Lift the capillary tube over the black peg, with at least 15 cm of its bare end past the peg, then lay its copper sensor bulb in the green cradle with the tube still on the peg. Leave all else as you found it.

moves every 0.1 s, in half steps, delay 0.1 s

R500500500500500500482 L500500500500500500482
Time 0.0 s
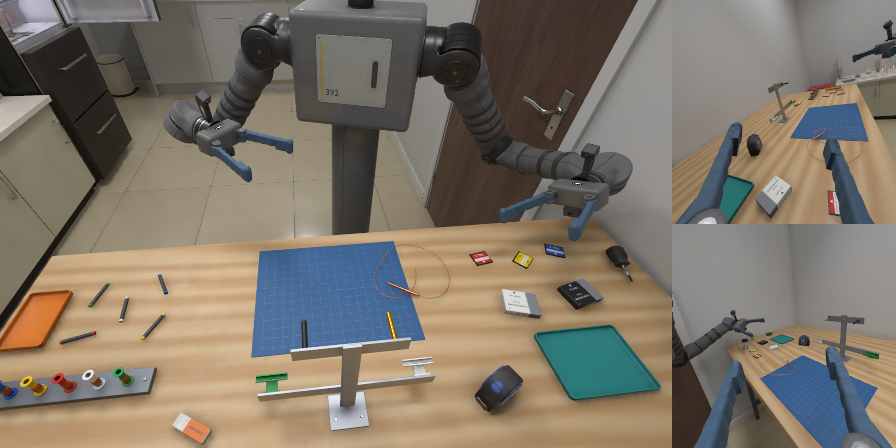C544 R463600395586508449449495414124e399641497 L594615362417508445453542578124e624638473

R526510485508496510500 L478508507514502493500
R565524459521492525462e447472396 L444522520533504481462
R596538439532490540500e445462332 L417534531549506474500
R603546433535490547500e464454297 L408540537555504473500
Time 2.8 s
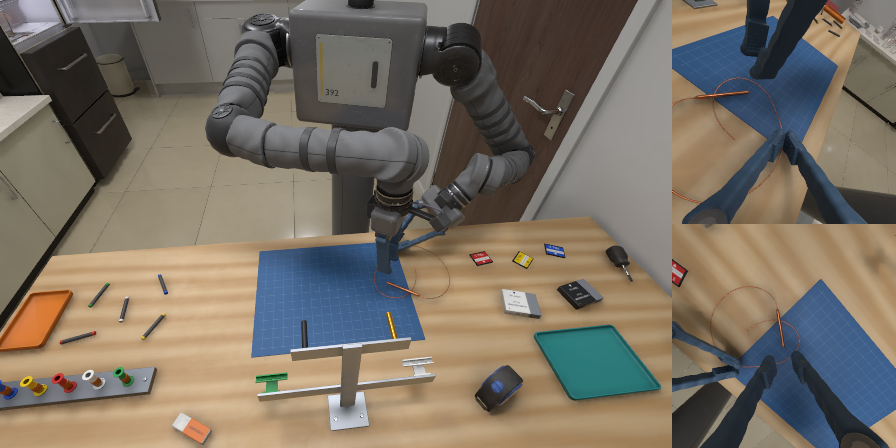C544 R524640358505600497453500412024e445583393 L532653382430568479451475584000e630634455

L503460497e505494477
L503472497e502498484
hold
hold
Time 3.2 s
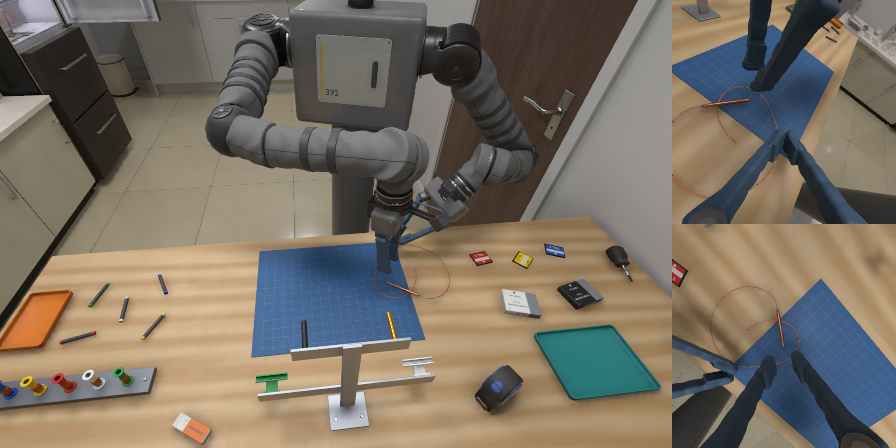C544 R524640358505600497453500412024e445583393 L533647381430569479451475583000e630634452

hold
L500500502500502500517
hold
L500500500
hold
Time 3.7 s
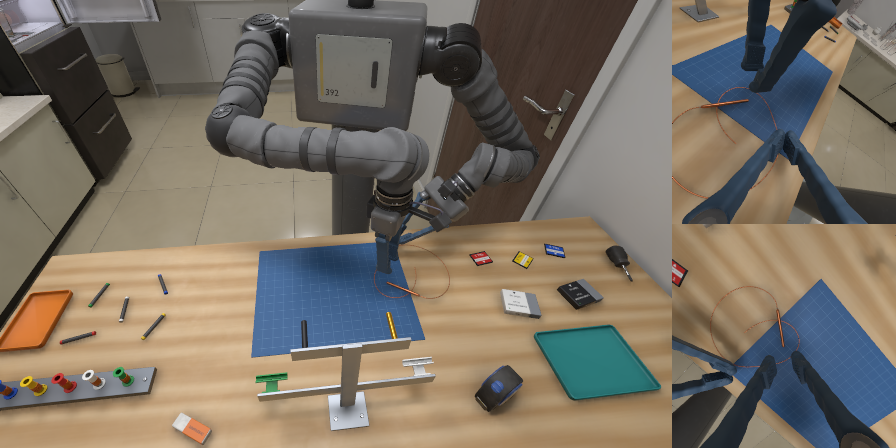C544 R524640358505600497453500412024e445583393 L533647381430568480451475584000e631633452

hold
hold
L500504500
L500518502
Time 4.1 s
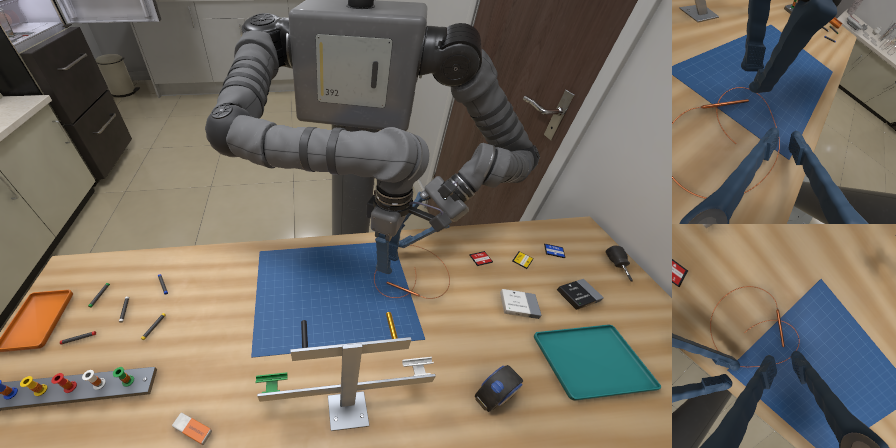C544 R524640358505600497453500412024e445583393 L533647381430569480451475584017e631633451

L499534506
L499540506
L497536503500498500497
L498522500
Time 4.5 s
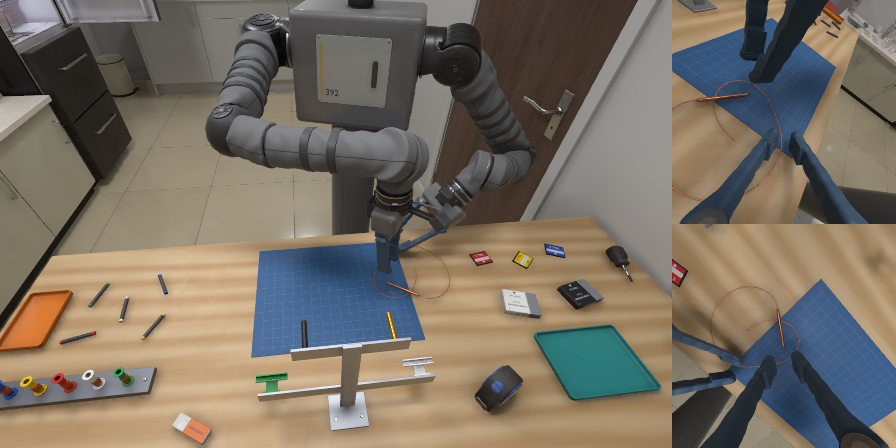C544 R524640358505600497453500412024e445583393 L532652382430568480452475584017e630634454

L498510500
L500504500
L500504502500500500485
hold
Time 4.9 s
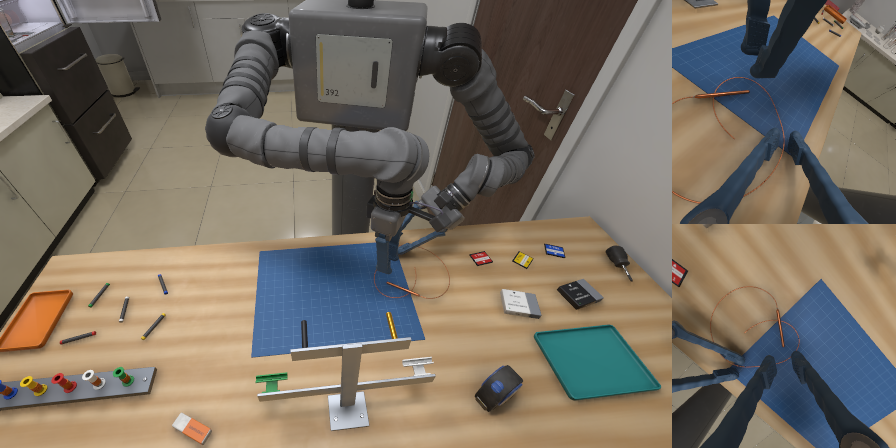C544 R524640358505600498453500412024e445583393 L532654382430568479451476584009e629635456

L500500500
hold
L500498500
L500486498
L501470496
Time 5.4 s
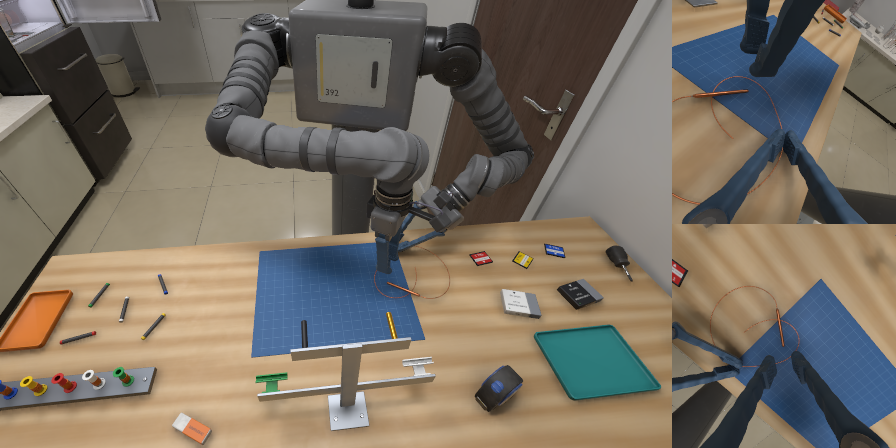C544 R524640358505600497453500412024e445583393 L532654382430568479451476584000e629635456

L503460497
L503460497
L500474498
L500486498
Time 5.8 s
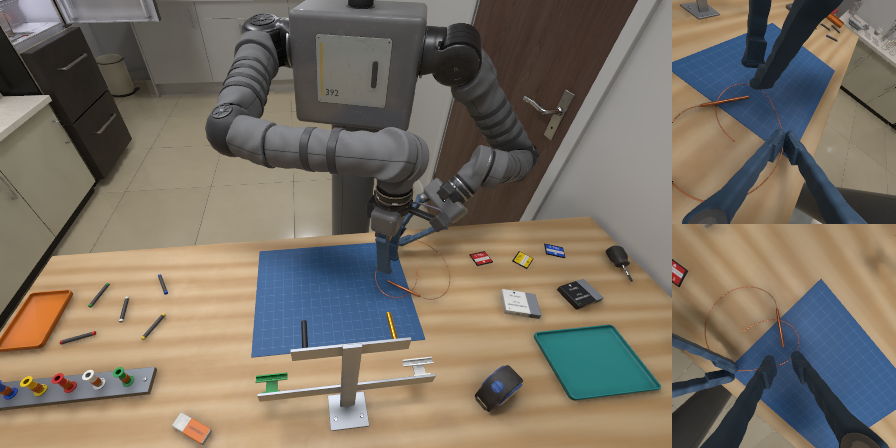C544 R524640358505600497453500412024e445583393 L533648381430568479451476584000e631633453

L500496500500502500500
hold
hold
R514530493503500505495
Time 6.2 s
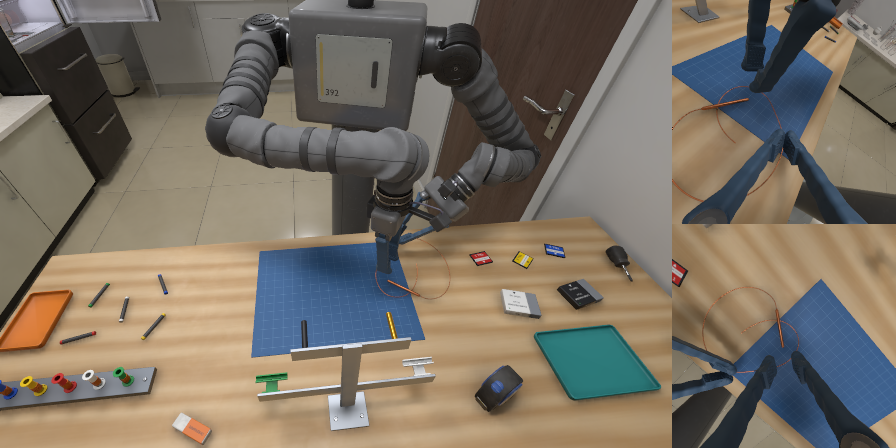C544 R524640358505600497453500412024e445583393 L533647381430569479451476584000e631633451

R529556488506500510493
R534572487506500512500
R527564490502500509500
R514554493499502504494
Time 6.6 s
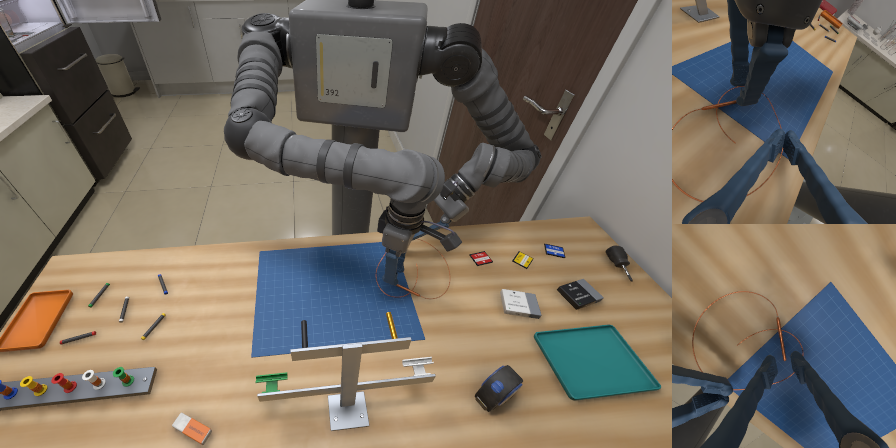C544 R529649356500600501453501412018e454584394 L533647381430569479451476584000e631633451

R505544497
R500526500
R500512500
hold
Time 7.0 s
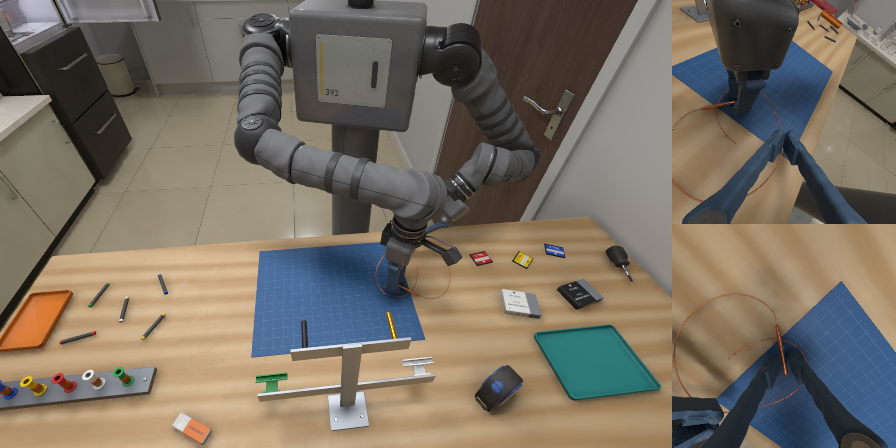C544 R530656355499600501453500412016e458588395 L533647381430569479451476584000e631633451

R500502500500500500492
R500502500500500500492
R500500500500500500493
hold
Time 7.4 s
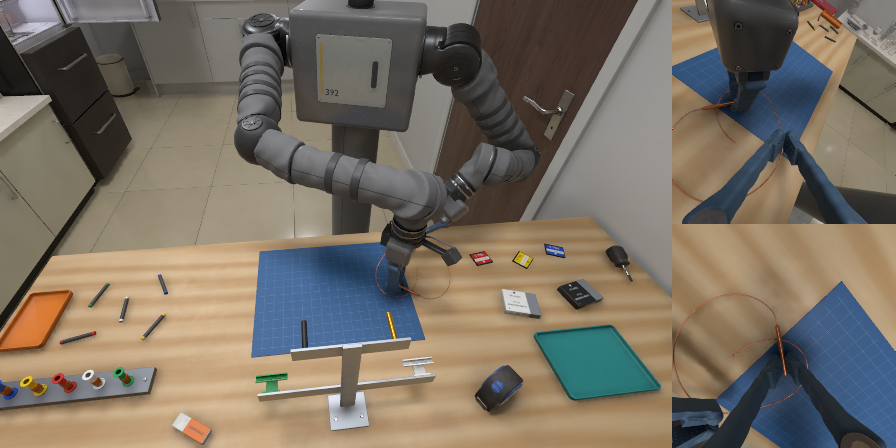C544 R530657355499600501453500412005e457588395 L533647381430569479451476584000e631633451

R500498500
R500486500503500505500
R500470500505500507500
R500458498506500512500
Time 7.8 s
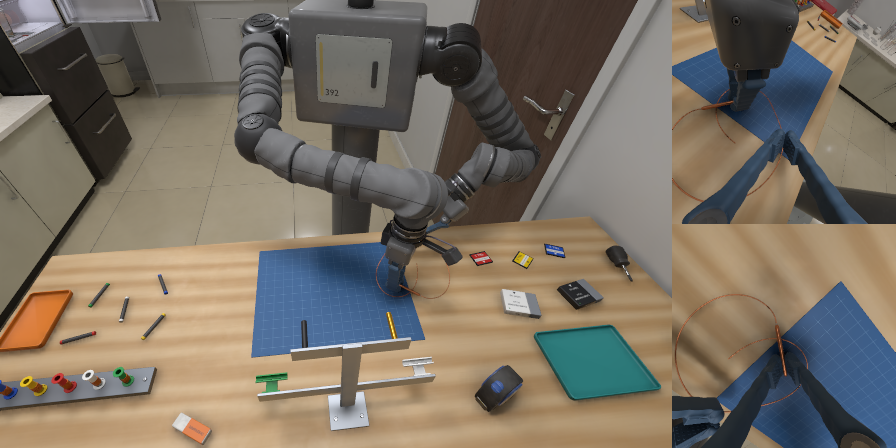C544 R530655355497600502453500412004e458588395 L533647381430569479451476584000e631633451

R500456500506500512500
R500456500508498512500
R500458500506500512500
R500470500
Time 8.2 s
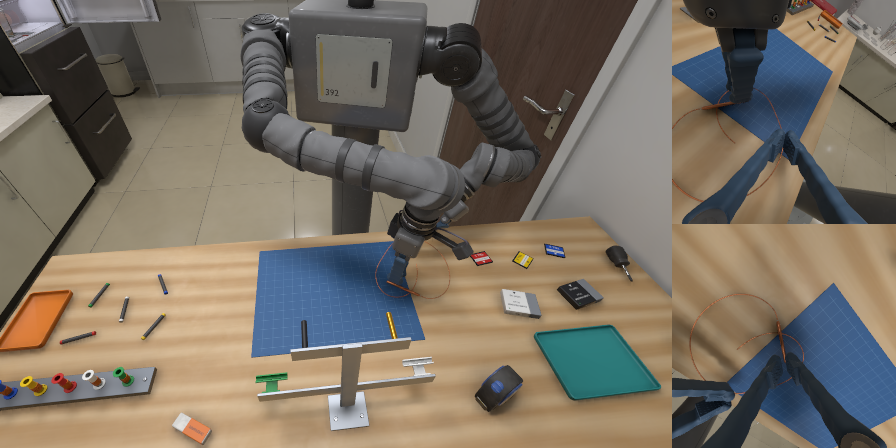C544 R530648355490599505453500412004e463580394 L533647381430569479451476584000e631633451

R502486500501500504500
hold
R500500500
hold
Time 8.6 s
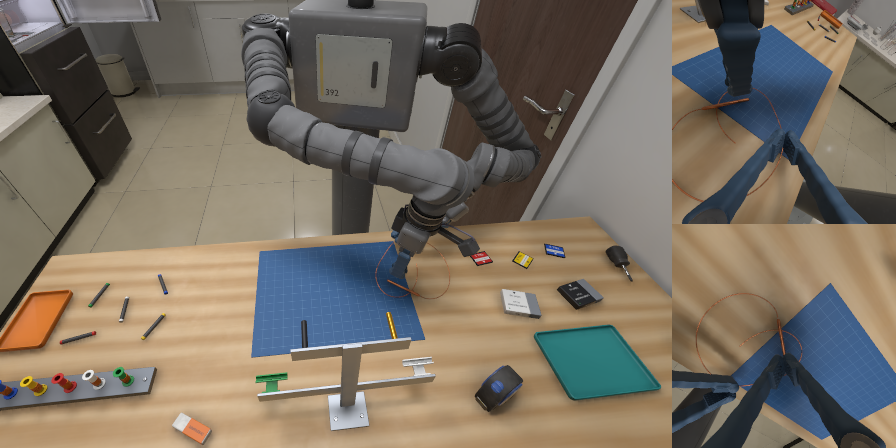C544 R530645355488599506453500412000e466576394 L533647381430569479451476584000e631633451

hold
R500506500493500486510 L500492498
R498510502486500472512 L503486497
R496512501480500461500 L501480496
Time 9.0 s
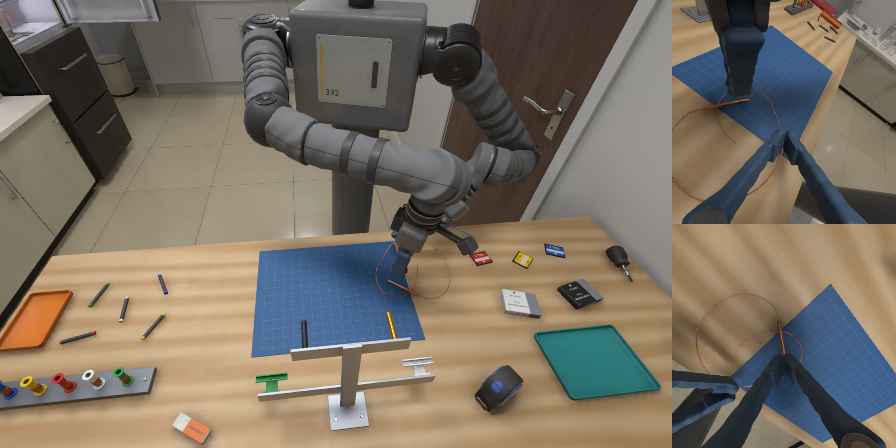C544 R530645355492600504453500412000e465577393 L533646381430568479451476584000e631633451

R496510501479500458519 L501480496
R498510502479498456500
R495508503481498459500
R495506503486500472500
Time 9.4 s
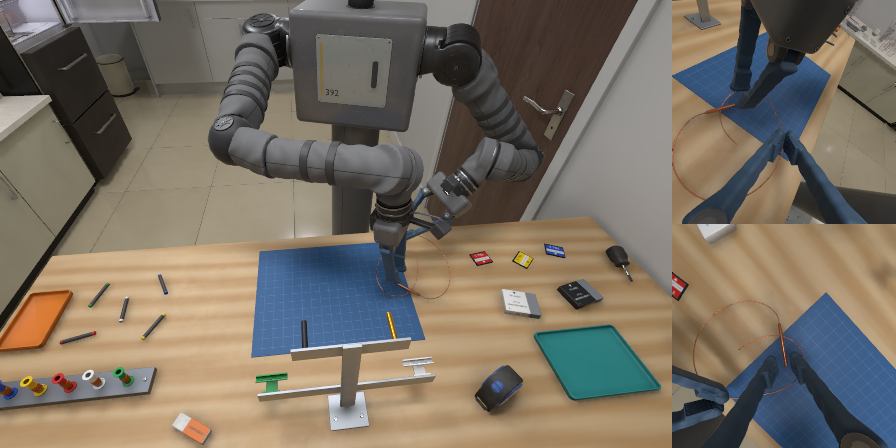C544 R529647355517598491454500411019e445589395 L533643380430568479451476584000e632632449

R498502502493500486500 L502500500
hold
hold
hold
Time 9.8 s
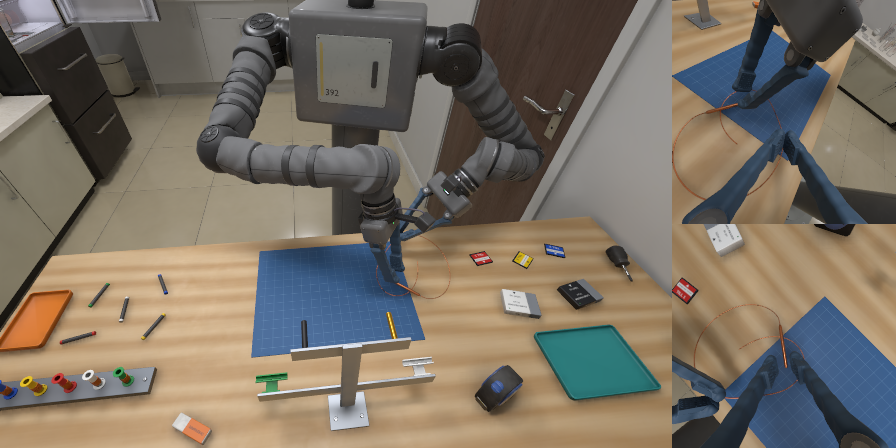C544 R529647356526595486454500411019e436596398 L533643380430568479451476584000e632632449

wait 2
R505516497500500498496
R507530495498500498495e506528510
R507538495
R507534497
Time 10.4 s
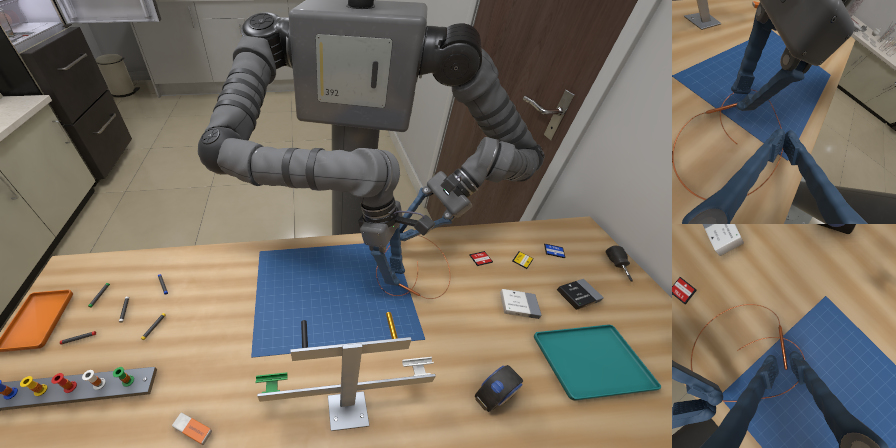C544 R529650355527595486454500411017e436597398 L533643380430569479451476584000e632632449

R504522499
hold
hold
R500500500500500500486
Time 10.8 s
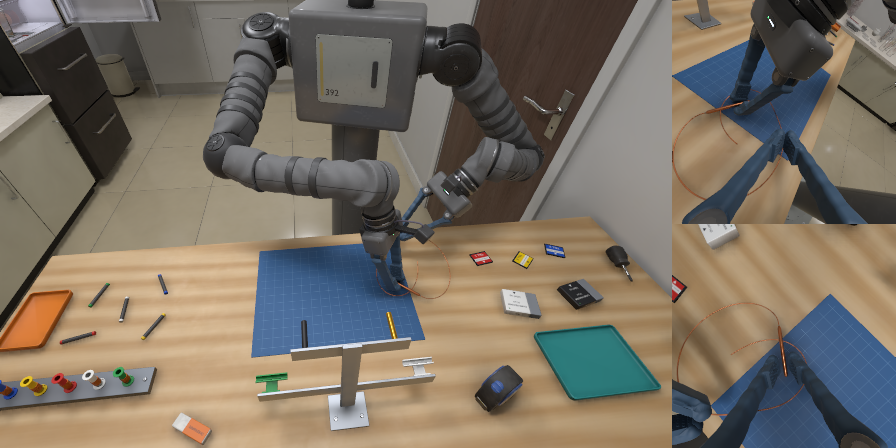C544 R530654355527595486454500411014e437601400 L533643380430569479451476584000e632632449

hold
hold
hold
hold
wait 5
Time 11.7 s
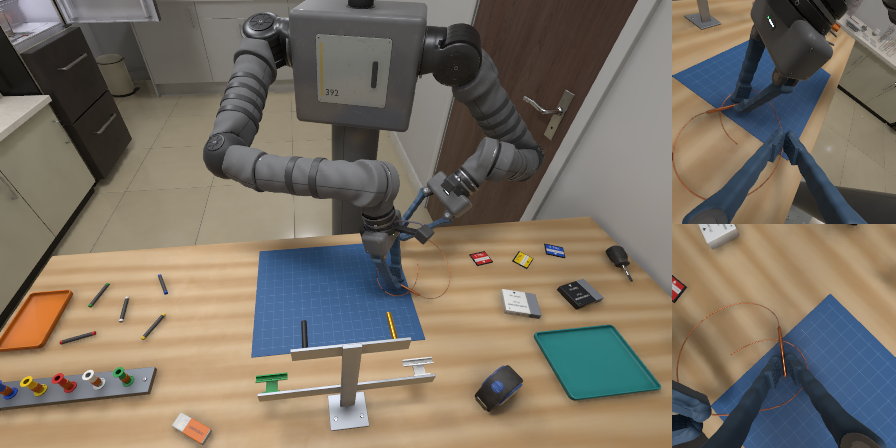C544 R530654355527595486454500411004e437601400 L533643380430568479451476584000e632632449

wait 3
R500482500
R500466500502500502500
R500452500
R500448500503500505500
R500448500503500505500
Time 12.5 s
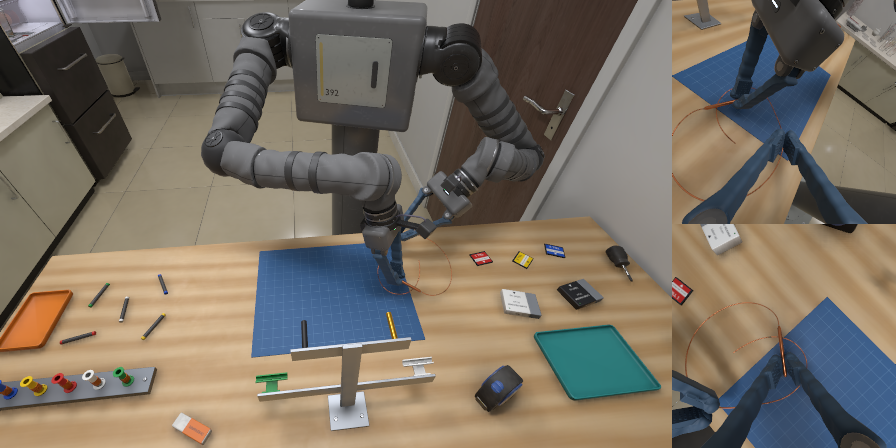C544 R530650355526595486454500411004e437597398 L533643380430568479451476584000e632632449

R500452500503500505500
R500468500
R500484500
hold
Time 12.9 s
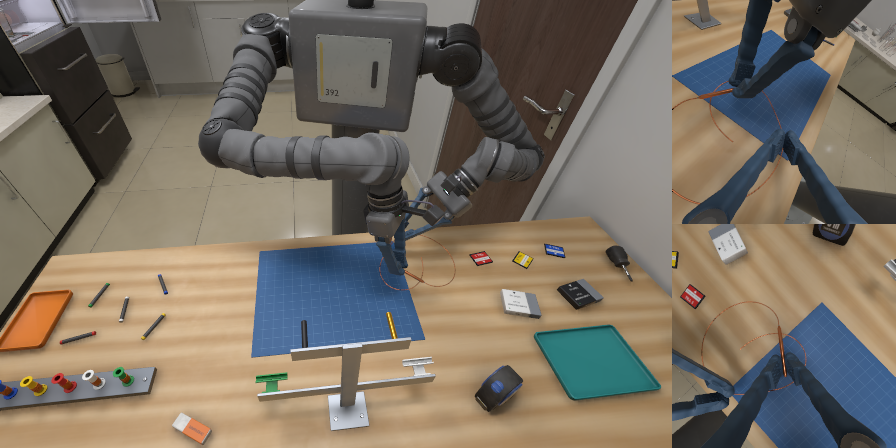C544 R530641355524596487454500411004e439591396 L533643380430568479451476584000e632632449

hold
hold
R486500497500486500500 L495500511500508500500
R473500494500472500500 L490500524500514500500
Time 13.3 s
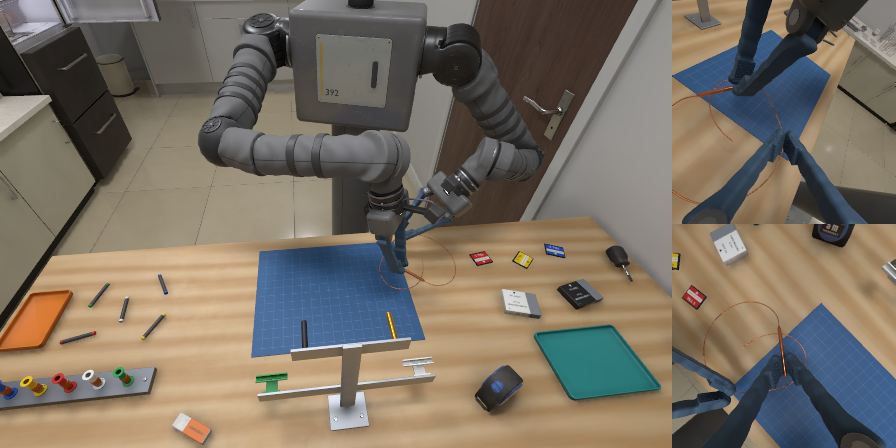C544 R530641355524596488454500411004e439590396 L533643381430568479452476584000e632632449

R461500491500462500500 L489500532500520500500
R459500491500460500500 L489500532500522500500
R463500492500460500500e472494504 L491500529500524500500
R463500492500462500500 L492500525500524500500
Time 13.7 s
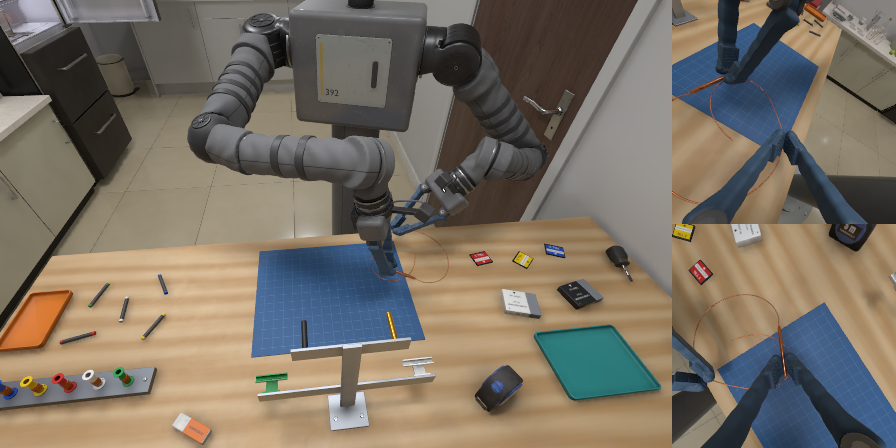C544 R524641353526596493475500403004e434588396 L531643386428568488462476589000e634630448

R467500493502464500500 L497500522500522500500
R471500493502470500500 L498500516500520500500
R482500496500480500500 L500500510
R492500498500490500500 L499500504502506500500
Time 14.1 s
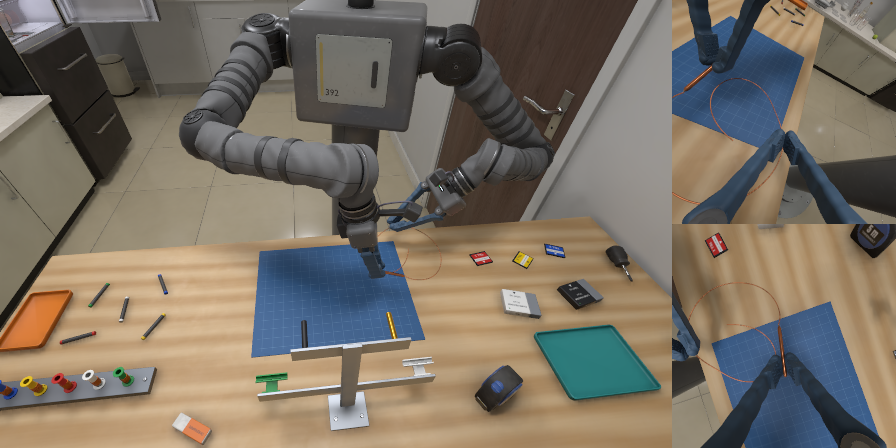C544 R518641352527596499496500400004e430587396 L530643389427569497474476594000e635628445

L500500502
hold
hold
hold
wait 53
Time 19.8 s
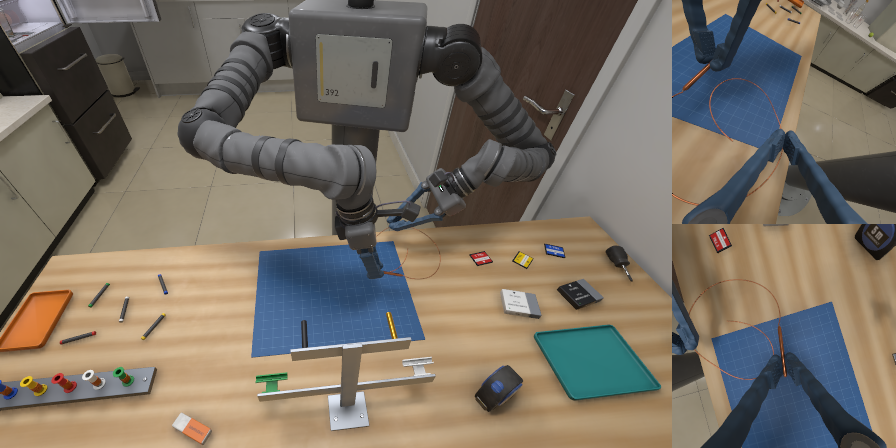C544 R518641352527596500498500400004e430586396 L530643390427568499475475594000e636627444

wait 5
R486500497500486500500 L501500506500510500500
R475502494500472498500 L501500513500520500500
R465506492500462492500 L505500515500528500500e506486473
R463510492501458486500 L505500515500530500500
R462516494504458480500 L508500512500532500500
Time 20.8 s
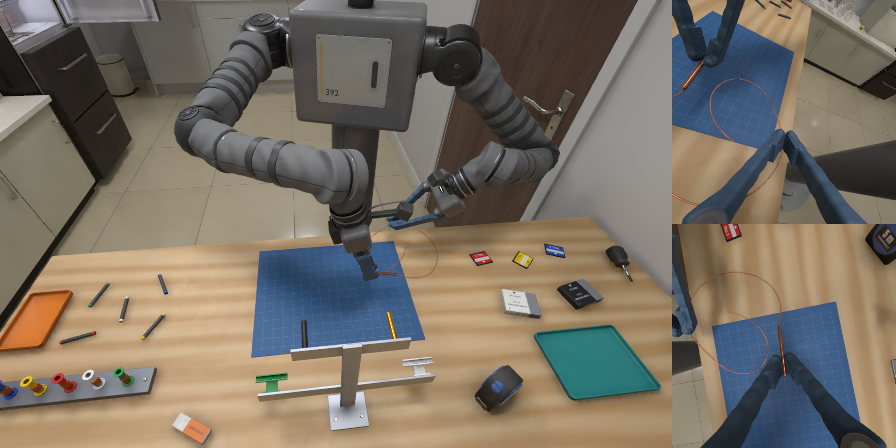C544 R513641351529596504515500401004e426586397 L531643392427568507487475596000e637625440

R464520494507460477500 L508500510500532500500
R466520495508462475500 L509500504500532500500
R468516495507462479500 L508500502500532500500
R470510497505464487500 L506500499500532500500
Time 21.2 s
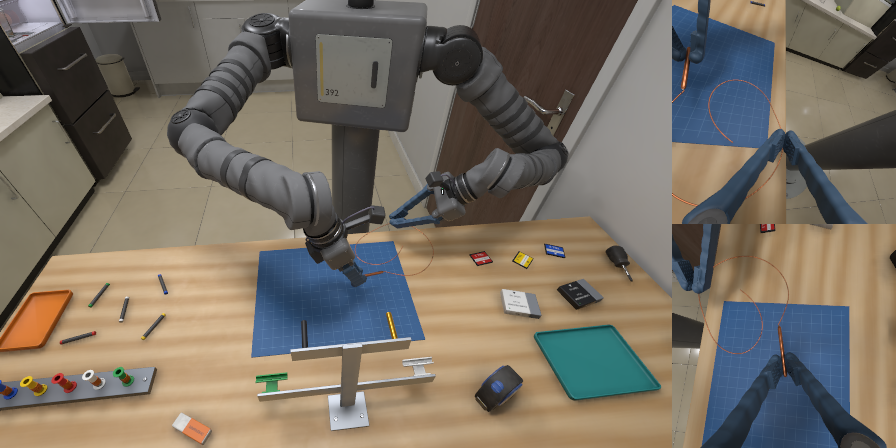C544 R508644350538591515536500407004e423588399 L532643393430569520503476597000e637622434

R474504498503466495500 L507500497500530500500
R476502499500468498500 L507498495500528500500
R478500499500472500500 L506500493500526500500
R484500500500482502500 L503500495
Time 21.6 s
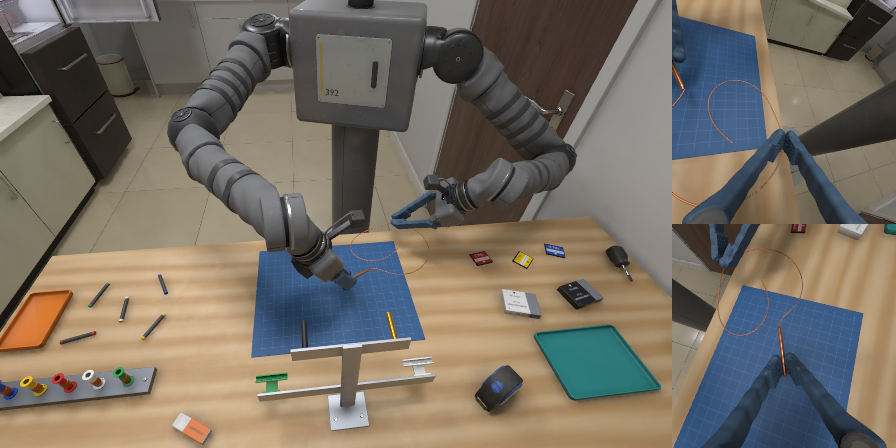C544 R503645350539588525555499416004e424586398 L533643393435569532522476595000e636619426

L501500496500508500500
hold
R500500500
L500500500
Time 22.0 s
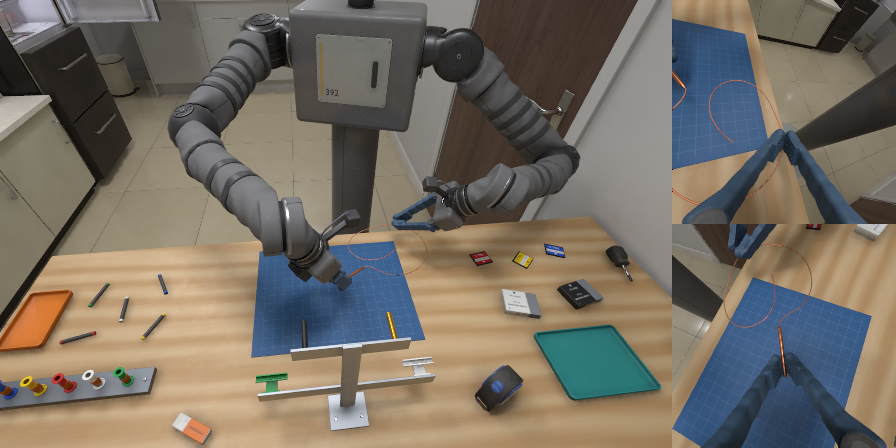C544 R501645350537589528561500421004e425584397 L534643392437568537529476593000e635618422

hold
hold
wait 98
R498510502507510497500 L494500501500496500500
R497520503511522496500 L485500503500490500500
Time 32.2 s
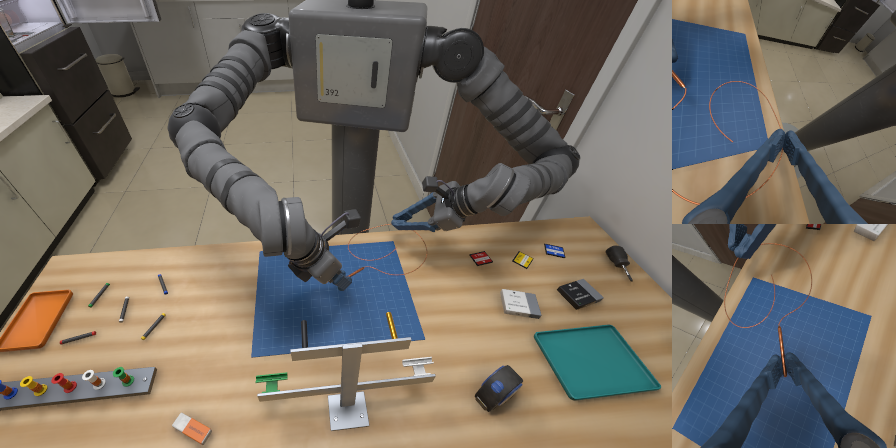C544 R501646350537589528561500421004e425584397 L534643392437568537528476593000e635618422

R495528505515530497500 L479500503500486500500
R494526507516532500500 L479500503500486500500
R496526507516532502500e486536515 L479500501500486500500e489522514
R496524507516532502500 L479500501500486500500
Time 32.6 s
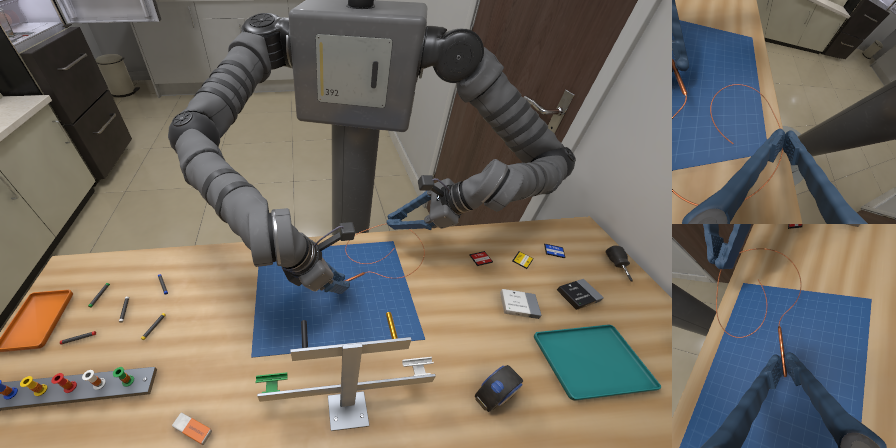C544 R500650351544585529544508410004e423590399 L530643393434569531520476595000e634621424

R498522508514530503500 L481500502500488500500
R498518508514526503500 L485500503500490500500
L490500500
R500506502504508501500 L494500499500496500500
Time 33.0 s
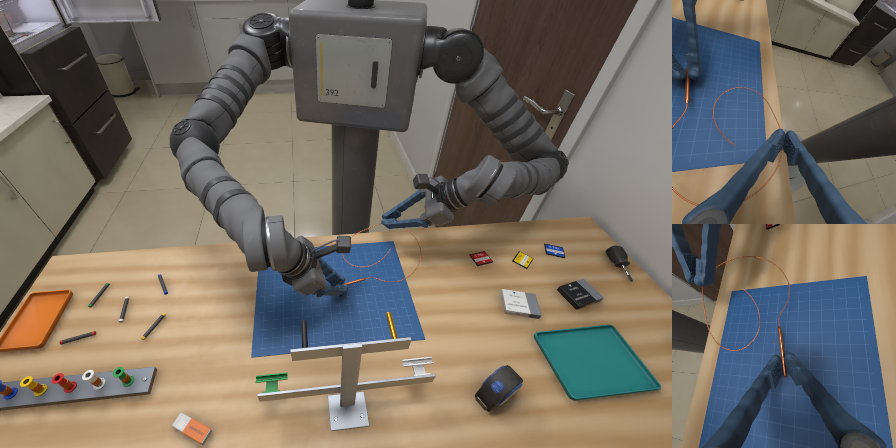C544 R499654352546584529530516406004e421594401 L527643393433569527514476596000e633623426

L498500500
R500500500
hold
hold
hold
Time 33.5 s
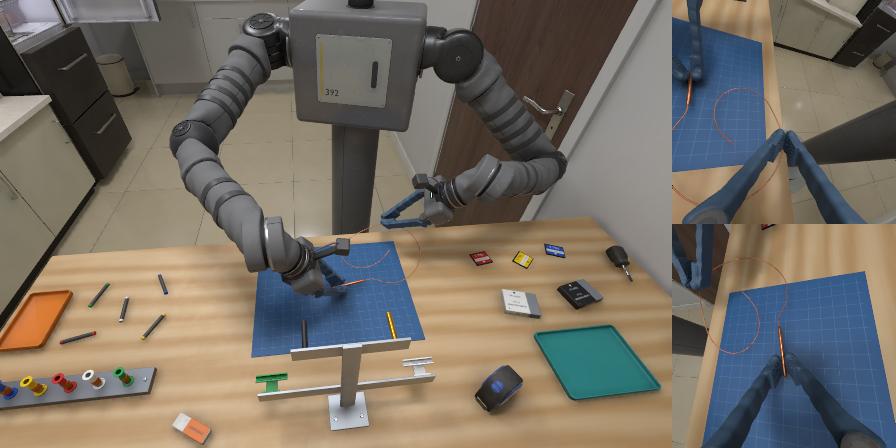C544 R499654352547584528528516405004e421595402 L527643393432569527513476596000e632624426

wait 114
R500500500500500500513
hold
hold
hold
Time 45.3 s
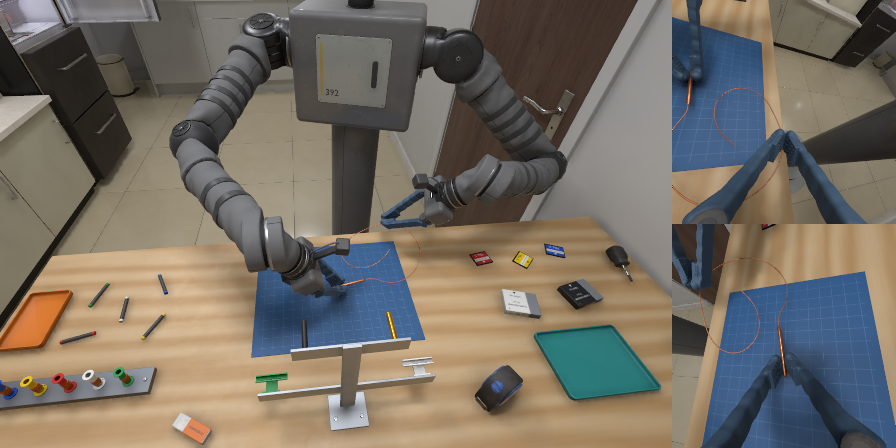C544 R499654352547584528528516405004e421595402 L527643393432569527513476596000e632624426

hold
hold
hold
R493484496
R484462490500500500506
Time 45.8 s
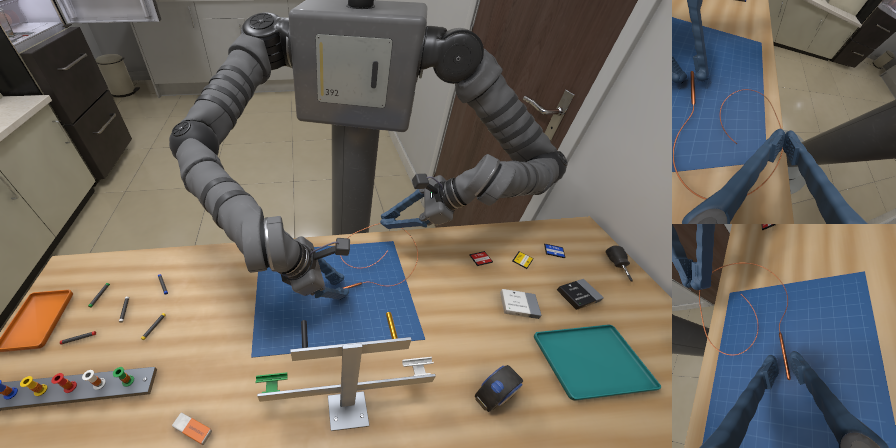C544 R499654352547584528528516405019e421595402 L527643393432569527513476596000e632624426

R475442484
R467432480500500500507
R470444477497502495500 L501484496500496500500
R475466474490504490500 L500464492498492502500
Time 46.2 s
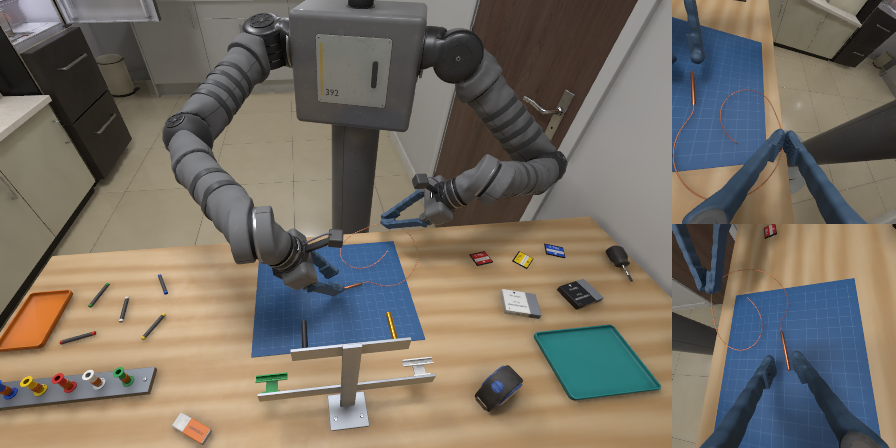C544 R496646350547584528528516405026e418590401 L527643393432569527513476596000e632624426

R480486471483504484500 L498440481494490501500
R483492467480504479503 L498428473492492500500
R482494463477506476500 L497416458489494502500e491480451
R480494461473506473500 L497408448487494501500e484478441
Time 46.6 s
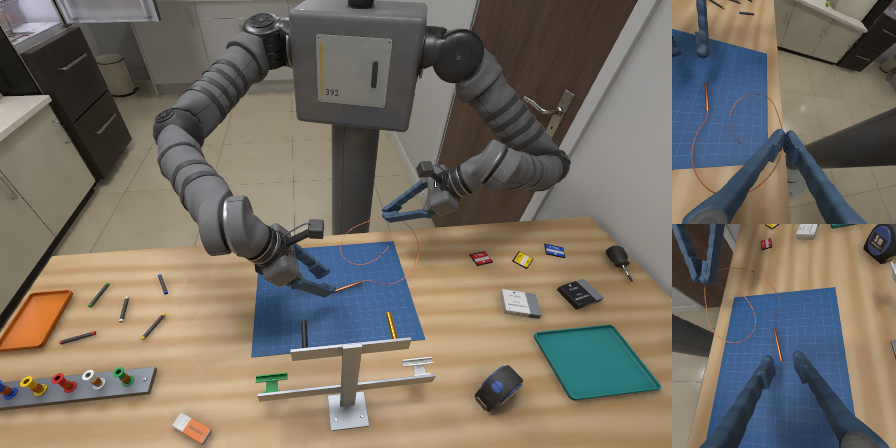C544 R492641345554581520527506404029e413590403 L526634390431569521508479597000e633622423

R480492461469506473500 L496404436485492501500e480474434
R478490460470506471503 L496408425485490501500
R482490463469506473500 L496414417487488503500
R481492467471504473500 L497420411487486503500
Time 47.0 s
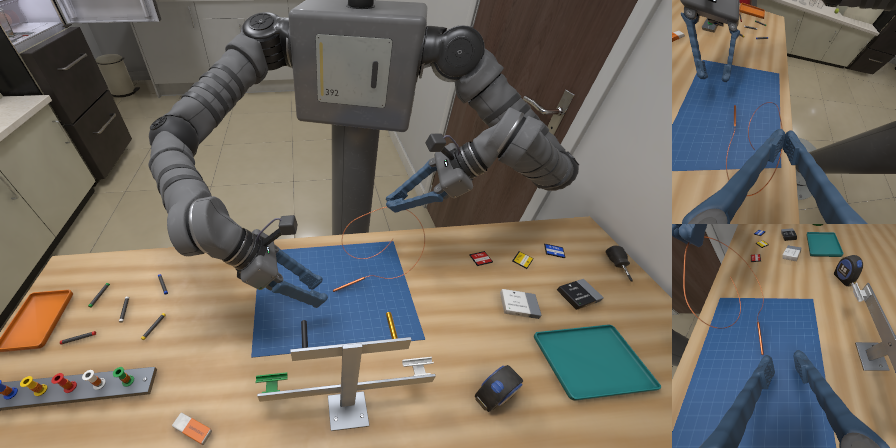C544 R488639338568574505523485404032e406597409 L526618380430570512504487599000e630617412

R482490469473504475500 L496426407485484503500
R484490472475504476503 L497432405485482503500e477468448
R485490474476504478500 L499438405487482503500e475474455
R486492478476504480500 L501444406487480505500e477480464
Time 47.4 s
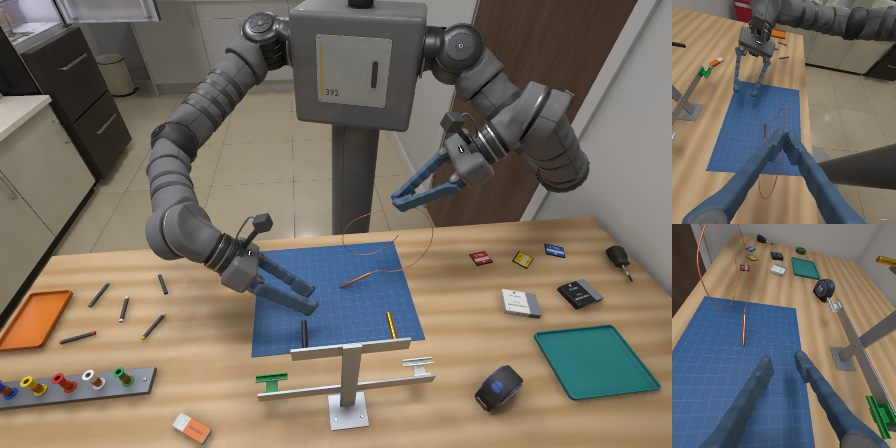C544 R485638332578562491517466408035e402603415 L525604363428570500495495600000e626610401

R490492481478502481500 L501450406486480509500e479488473
R489492483480502481500 L503456406485480513500e483498484
R489490483480502479500 L508466412484478517500e486514497
R489488483480502479500 L510476420482476518500e489530512
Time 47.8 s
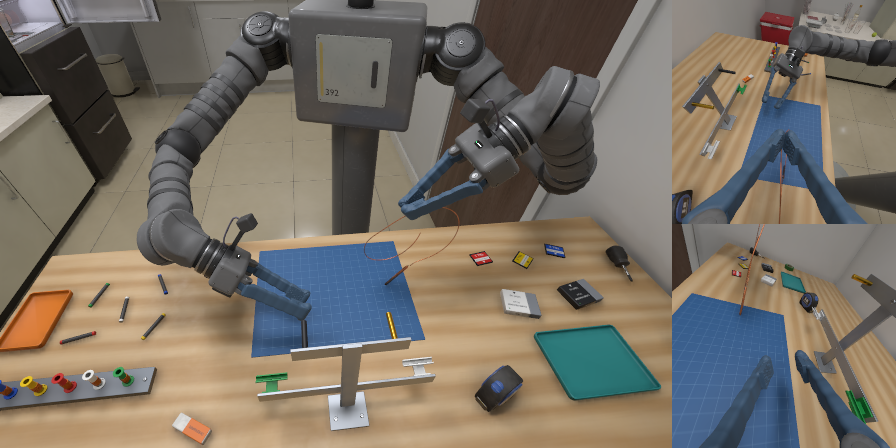C544 R483636328585550482511452413035e402609419 L525594346426566486483503599000e622607395

R492492488483502484500 L511488443484480515500
L507494469490488510500
hold
hold
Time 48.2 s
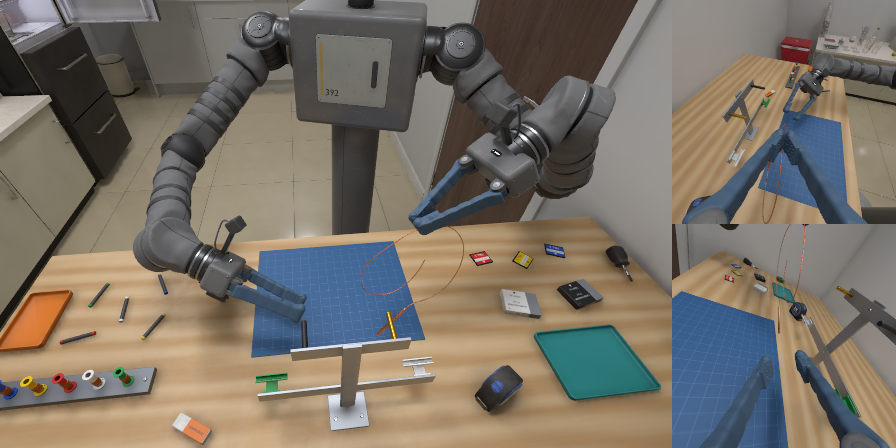C544 R481634326589539477505442418035e402614422 L527591335423557472472509596000e620611397

hold
hold
hold
hold
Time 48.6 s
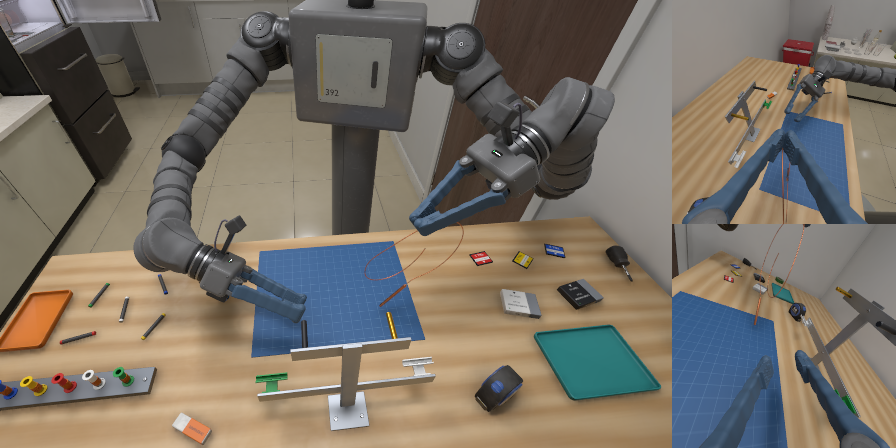C544 R481634326589539477504442419035e402614422 L527591335423556471471510595000e620612397

hold
hold
hold
hold
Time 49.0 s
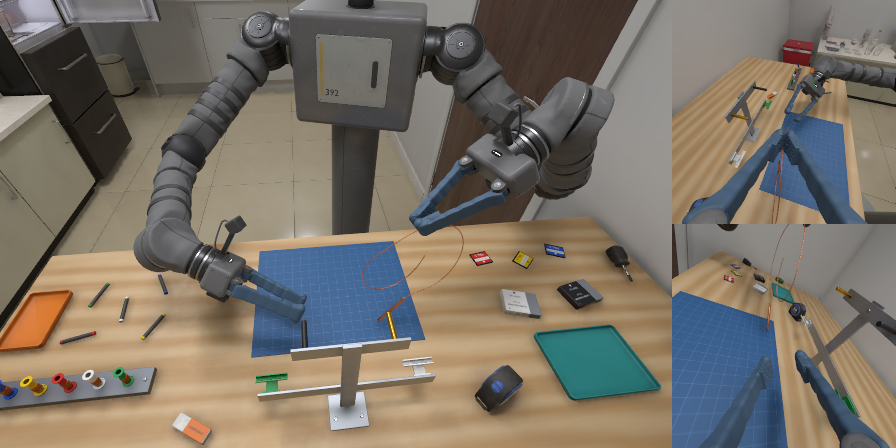C544 R481634326589539477504442419035e402614422 L527591335423556471471510595000e620612397

hold
hold
hold
hold
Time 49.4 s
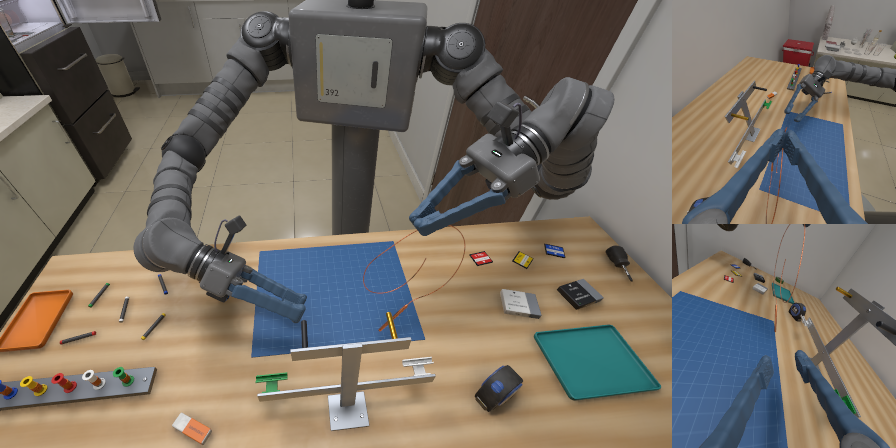C544 R481635326589539477504442419035e402614422 L527591335423556471471510595000e620612397

hold
hold
hold
hold
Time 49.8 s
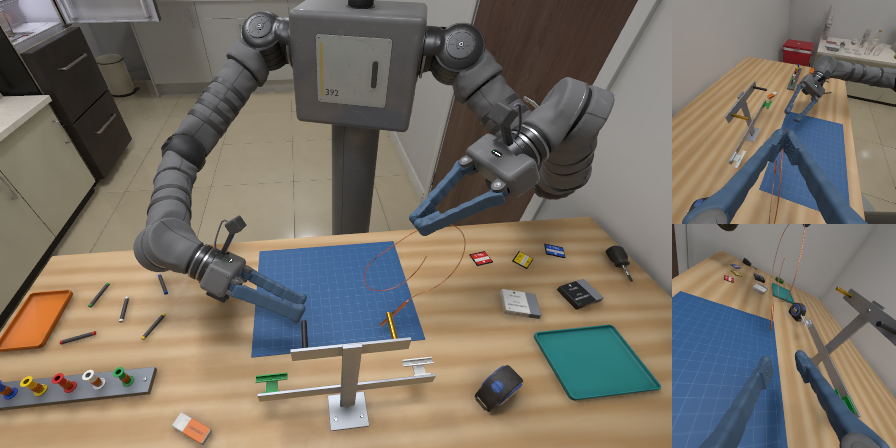C544 R481634326589539477504442419035e402614422 L527591335423556471471510595000e620612397

hold
hold
hold
hold
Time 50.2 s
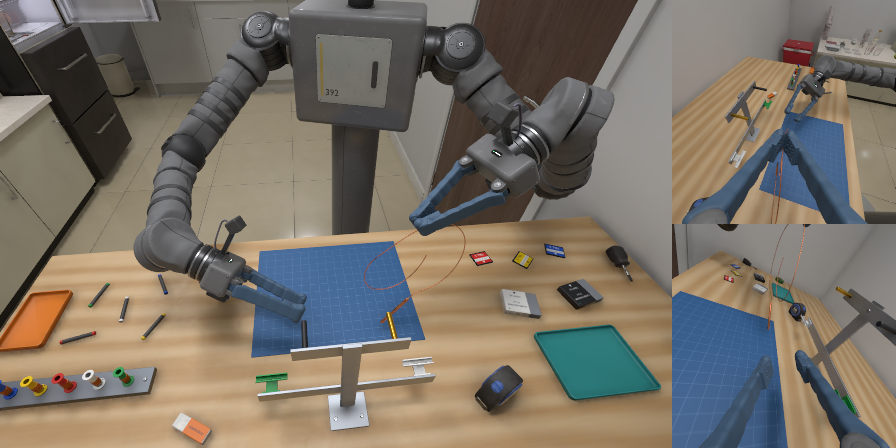C544 R481634326589539477504442419035e402614422 L527591335423556471471510595000e620612397

hold
hold
hold
hold
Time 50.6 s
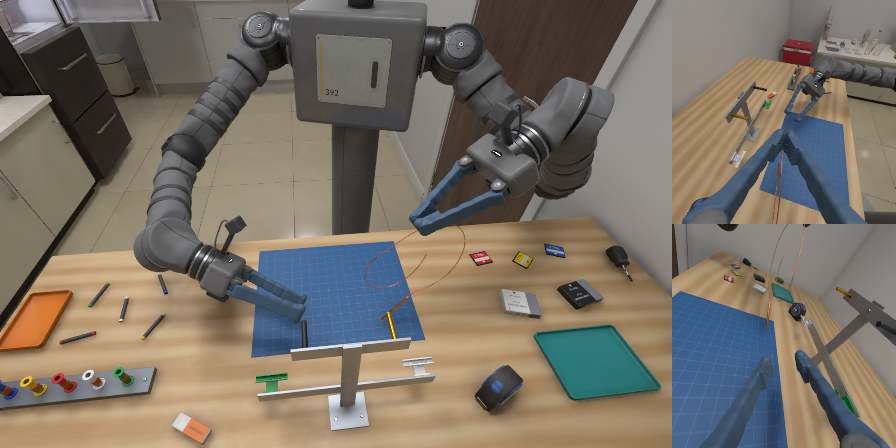C544 R481634326589539477504442419035e402614422 L527591335423556471471510595000e620612397

hold
hold
hold
hold
